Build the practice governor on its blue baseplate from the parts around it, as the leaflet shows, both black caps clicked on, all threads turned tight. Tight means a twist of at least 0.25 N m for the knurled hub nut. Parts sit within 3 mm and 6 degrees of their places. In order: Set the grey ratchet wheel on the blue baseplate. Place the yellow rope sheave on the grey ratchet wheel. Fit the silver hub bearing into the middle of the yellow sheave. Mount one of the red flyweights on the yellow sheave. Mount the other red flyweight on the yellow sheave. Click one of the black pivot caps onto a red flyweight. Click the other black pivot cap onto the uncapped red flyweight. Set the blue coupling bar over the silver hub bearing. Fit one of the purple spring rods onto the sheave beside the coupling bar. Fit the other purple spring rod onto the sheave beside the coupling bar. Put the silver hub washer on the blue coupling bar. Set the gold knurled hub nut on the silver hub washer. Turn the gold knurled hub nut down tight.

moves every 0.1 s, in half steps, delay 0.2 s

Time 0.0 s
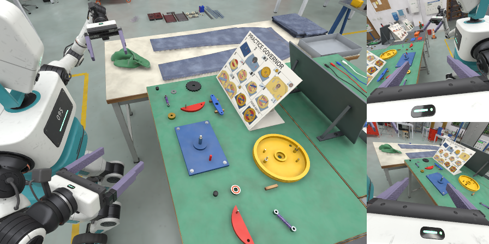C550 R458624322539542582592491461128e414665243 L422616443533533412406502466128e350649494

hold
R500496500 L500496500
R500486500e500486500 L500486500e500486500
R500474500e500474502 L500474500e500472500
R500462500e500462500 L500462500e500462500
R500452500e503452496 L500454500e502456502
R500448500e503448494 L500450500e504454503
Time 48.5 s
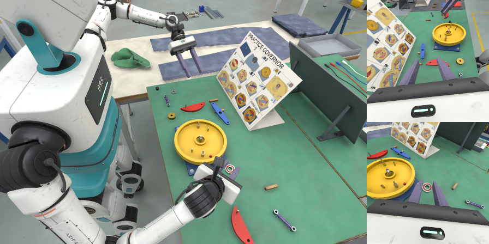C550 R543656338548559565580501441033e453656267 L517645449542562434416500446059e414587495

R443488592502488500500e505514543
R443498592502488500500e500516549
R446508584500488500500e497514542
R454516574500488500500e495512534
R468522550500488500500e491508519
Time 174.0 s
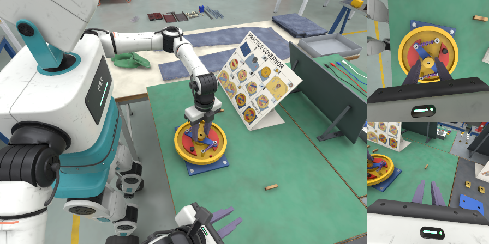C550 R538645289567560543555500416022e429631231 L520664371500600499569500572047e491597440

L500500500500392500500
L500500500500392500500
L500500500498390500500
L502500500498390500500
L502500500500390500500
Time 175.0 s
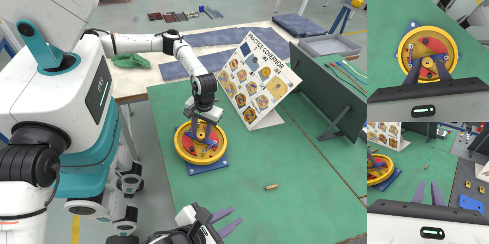C550 R538645289567560543555500416022e429631231 L520664371501600500406501535047e490600440

L500500500500392500500
L500500500500390500500
L500500500500390500500
L500500500498392500500
L500500500498392500500
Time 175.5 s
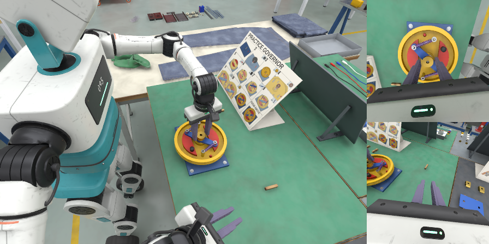C550 R538645289567560543555500416022e429631231 L520664371501600500430501428047e490602439

L500500500500390500500
L500500500500390500500
L500500500500392500500
L500500500500392500500
L500500500500390500500
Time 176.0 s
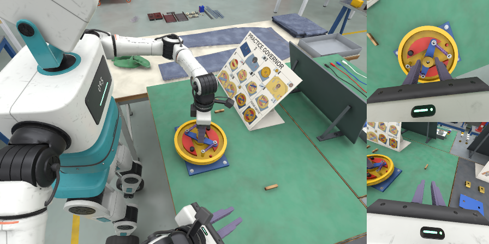C550 R538645289567560543555500416022e429631231 L520664371501600500517500401047e490605439

L500502500500390500500
L498500500500392500500
L498500500500392500500
L500500500500390500500
L500500500500416500500
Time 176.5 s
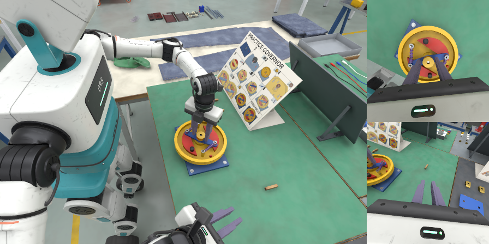C550 R538645289567560543555500416022e429631231 L520664371500600500597500475047e489608438

L500500500500460500500
hold
hold
L500500500500502500460
L500500500500502500460
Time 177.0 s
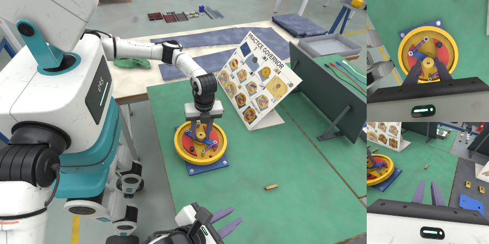C550 R538645289567560543555500416022e429631231 L520664371500600500599500513047e489610438

L500500500500500500460
hold
L498500500500500502463
hold
L498500500500508502500
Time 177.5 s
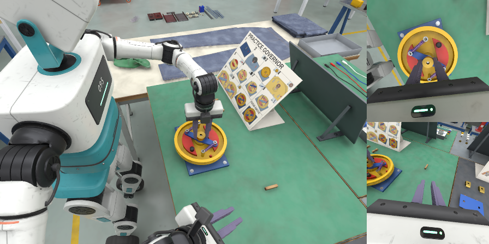C550 R538645289567560543555500416022e429631231 L520664371500600500599500513037e489610438

L498500500500546502500
L498500500500588502500
L496500499500606502500
L496500499500610502500
L496500499502610502500
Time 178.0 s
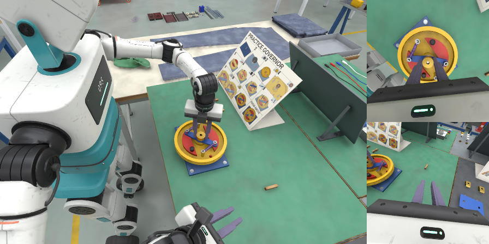C550 R538645289567560543555500416022e429631231 L520664371500600500591500459037e489608439

L496500499502610500500
L496500501502610502500
L496500501502612502500
L496500501502612502500
L496500501502610502500
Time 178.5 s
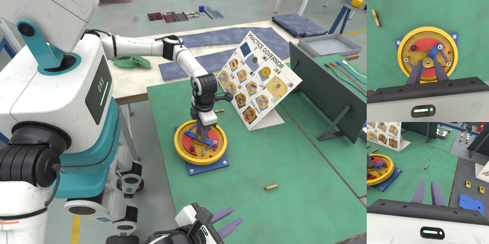C550 R538645289567560543555500416022e429631231 L520664371501600500510500401036e490604439

L496500501502610502500
L496500501502610500500
L495500503502610500500
L495500503504610501500
L497500504504610501500
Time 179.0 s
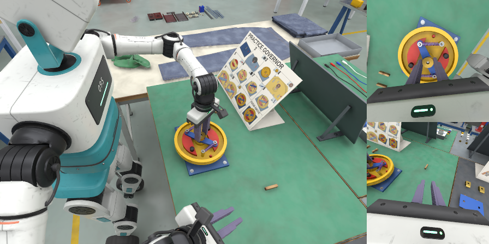C550 R538645289567560543555500416022e429631231 L520664370501600499419501441036e490602440

L497500504504610501500
L497500504502610500500
L497500504502610500500
L497500504502610498500
L498500502502610498500
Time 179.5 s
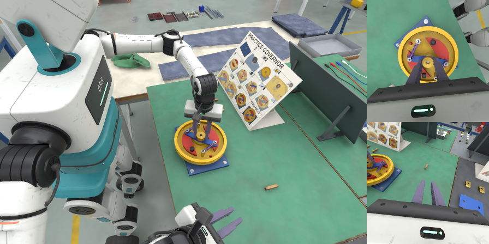C550 R538645289567560543555500416022e429631231 L520664370500600499413501550036e491600440

L498500502502610500500
L498500502500610500500
L498500502500610500500
L498500502500610500500
L498500502502610500500
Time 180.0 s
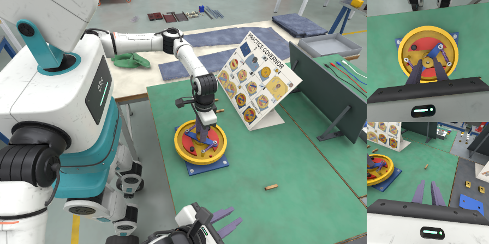C550 R538645289567560543555500416022e429631231 L520664371501600499489501599036e491598440

L498500502502610500500
L498500502502610500500
L498500502502602500511
L498500502502564500500
L498500500502524500500
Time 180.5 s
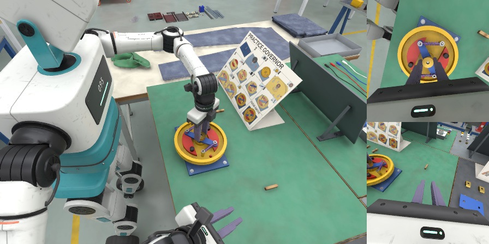C550 R538645289567560543555500416022e429631231 L520664371500600499579500562036e491597440

hold
L502500500500492498500
L502500502500452500500
L500500502500412500500
L500500500500394500500
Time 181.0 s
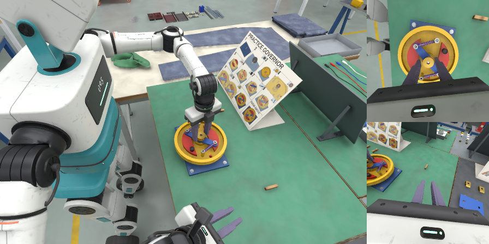C550 R538645289567560543555500416022e429631231 L520664371500600500576500566047e491597440

L500500500500390500500
L500500500500390500500
L500500498500392500500
L500500498498392500500
L500500500498390500500
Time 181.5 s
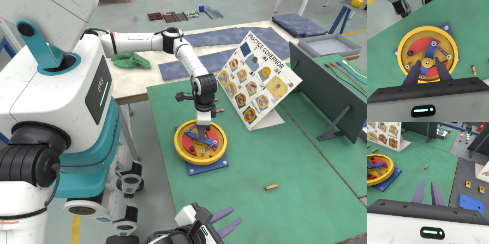C550 R538645289567560543555500416022e429631231 L520664371500600500483500599047e491598440

L500500502500390500500
L500500500500392500500
L500500500500392500500
L500500500500390500500
L500500500500390500500
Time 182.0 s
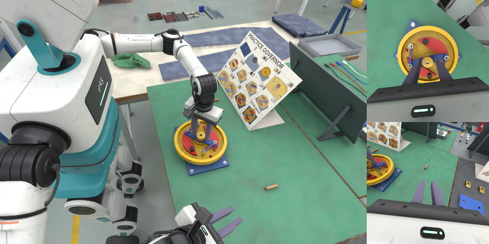C550 R538645289567560543555500416022e429631231 L520664371501600500406500535047e491600440

L500500500500392498500
L500500500500392498500
L500500500500390500500
L500500500498390500500
L500500500498392500500
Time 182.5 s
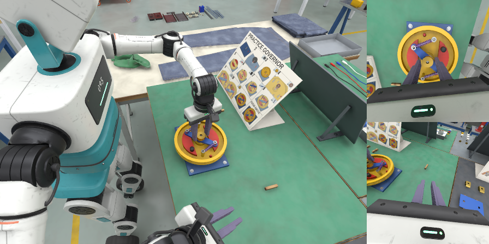C550 R538645289567560543555500416022e429631231 L520664371500600501423501436047e490601439

L500500502500392500500
L500500500500390500500
L500500500500390500500
L500500500500392500500
L500500500500392500500e496520497
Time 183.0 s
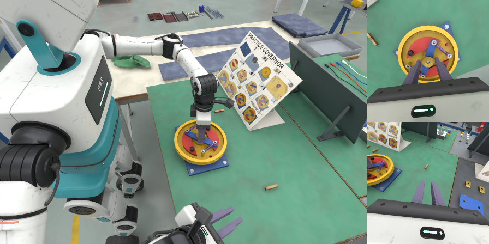C550 R538645289567560543555500416022e429631231 L520664371500600500517500401047e490604439

L500500500500390500500
L500502500500390500500
L500500500500392500500
L500500500500392500500
L500500498500398500500
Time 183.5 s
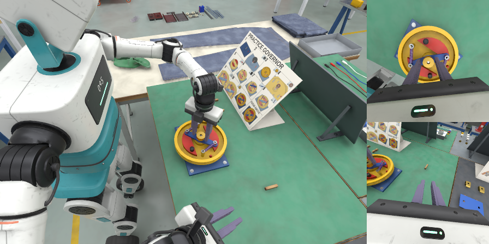C550 R538645289567560543555499416022e429631231 L520664371500600500597500475047e489609439

L498500498500438500500
L500500500500478500500
hold
hold
L500500500500502500460
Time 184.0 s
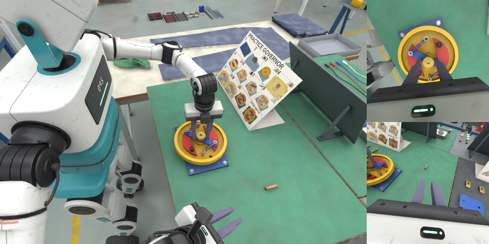C550 R538645289567560543555500416022e429631231 L520664371500600500599500513047e489611438

L500500500500502500460
L500500500500500500460
L498500500500500500463
L498500500502508500500
L498500500502542500500
L498500500500580500500
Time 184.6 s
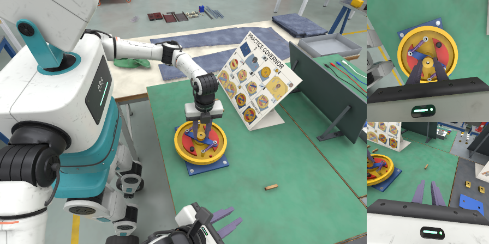C550 R538645289567560543555500416022e429631231 L520664371500600500599500512037e489610438

L498500500500598500500
L496500499500600500500
L496500499500600500500
L496500499500602500500
L496500499500602500500
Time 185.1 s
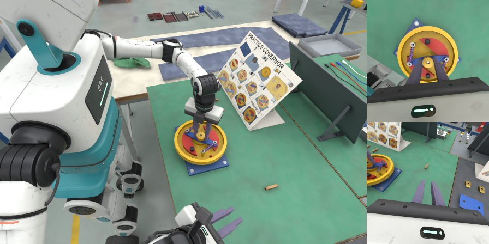C550 R538645289567560543555500416022e429631231 L520664371500600500573500432037e490607439

L496500499500600500500
L496500501500600500500
L496500501500602502500
L496500501500602502500
L496500501500600502500
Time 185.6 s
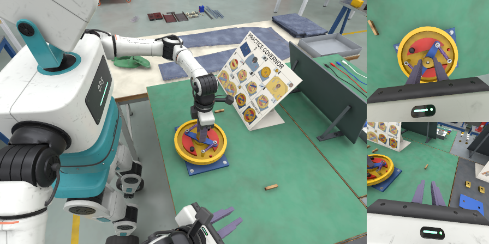C550 R538645289567560543555500416022e429631231 L520665371501600500497500400037e490604439

L496500501500600500500
L496500501500602500500
L496500501502602500500
L495500503502600500500
L495500503502600500500
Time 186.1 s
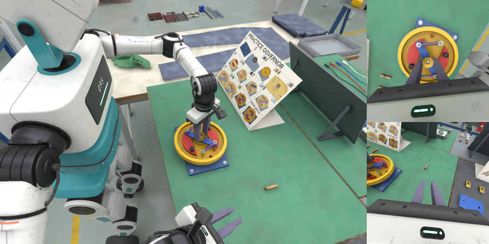C550 R538645289567560543555500416022e429631231 L520665370501600499412500453036e490602440

L498500502502602500500
L498500502502602500500
L498500502502594500500
L498500502502558500500
hold
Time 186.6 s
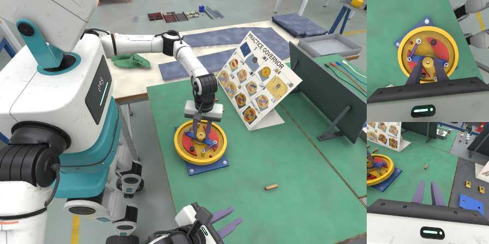C550 R538645289567560543555500416022e429631231 L520665370500600499406500535036e490600440

L498500502500504500500
hold
L498500502500504500500
L498500502500512500500
L498500502500522500500
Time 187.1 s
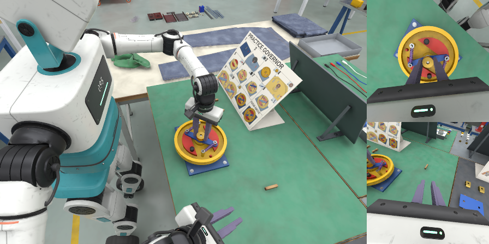C550 R538645289567560543555500416022e429631231 L520665370500600499414500551036e490600440

L498500502500528500500
L498500502500530500500
L498500502500530500500
L498500502500528500500
L498500502500520500500
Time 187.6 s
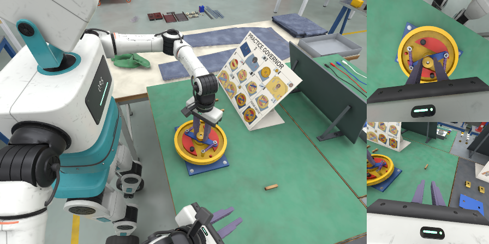C550 R538645289567560543555500416022e429631231 L520665370500600499427500569036e491599440

L498500502500514500500
L500500500500496500500
hold
hold
hold
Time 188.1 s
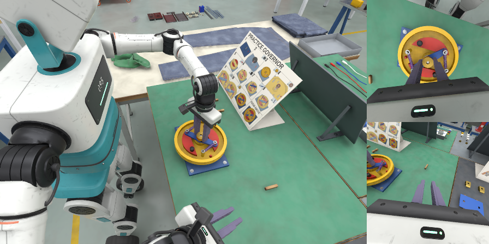C550 R538645289567560543555500416022e429631231 L520665370500600499434500575036e491599440

hold
L500500500500508500500
L500500500500516500500
L500500500500522500500
L500500500500522500500
L500500500500514500500
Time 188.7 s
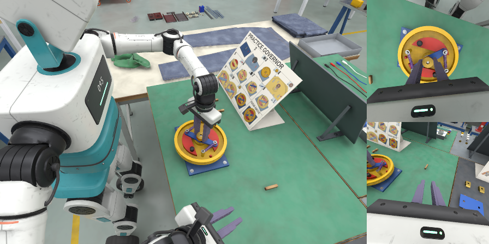C550 R538645289567560543555500416022e429631231 L520665370500600499439500579036e491599440

hold
hold
L500500500500514500500
L500500500500522500500
L500500500500518500500
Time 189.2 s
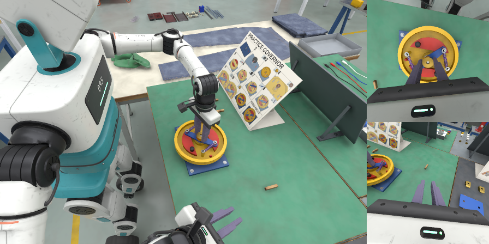C550 R538645289567560543555500416022e429631231 L520665370500600499446500584036e491599440

hold
hold
L500500500500514500500
L500500500500524498500
L500500500500520498500
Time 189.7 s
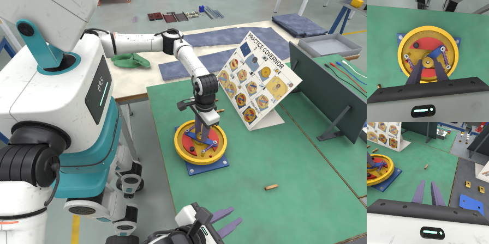C550 R538645289567560543555500416022e429631231 L520665370499600499454500589036e491599440

hold
hold
L500500500500506500511
hold
hold
hold
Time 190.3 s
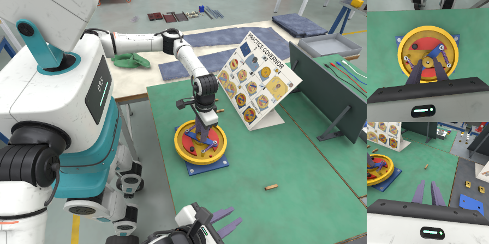C550 R538645289567560543555500416022e429631231 L520665371500600500462500592036e491599440

hold
hold
L500488500500500500513
L500474500498498502500
L500468500497490506500
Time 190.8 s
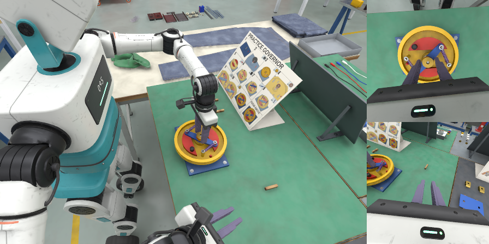C550 R538645289567560543555500416022e429631231 L520664371500600500464500593058e491598440

L500468500496482510500
L498468500494476513500
L497468504491472517500
L499468508489470517500
L496472512490470515500
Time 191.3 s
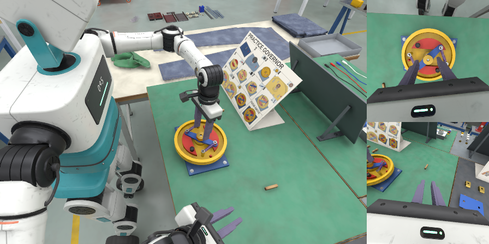C550 R538645289567560543555500416022e429631231 L520655371491599493448501585060e491596441

L494474513490470515500
L494476515488470514500
L493478519488470514500
L491480521486470514500
L490482523486470512500
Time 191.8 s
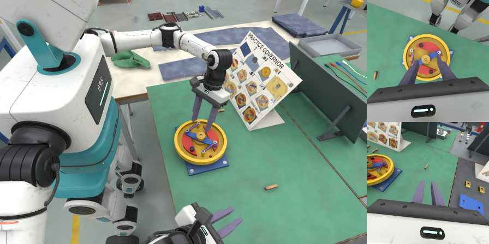C550 R538645289567560543555500416022e429631231 L519648374482596480427501568060e487596449

L490482525484470510500
L488484526484470510500
L487486530484470510500
L489486533482472509500
L487488532483472507500
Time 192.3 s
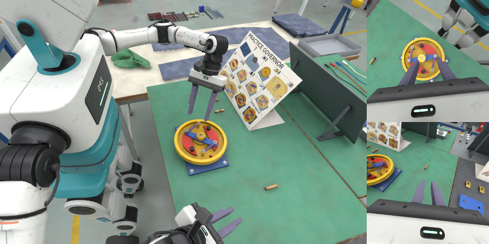C550 R538645289567560543555500416022e429631231 L515643382482589459409501542060e478599464

L484490534483470505500
L484490536481470505500
L484492538481470505500
L484492538481470503500
L483492540482470501500
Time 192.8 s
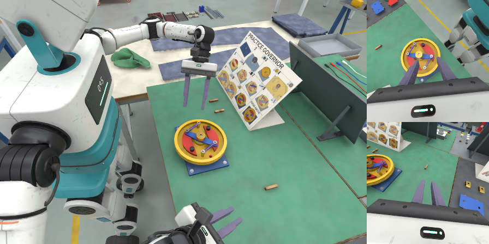C550 R538645289567560543555500416022e429631231 L512640391491581442401501517060e461602480

L483494542482470501500
L483494542482472501500
L483494540482472499500
L484496534484474497500
L487498530486480498500
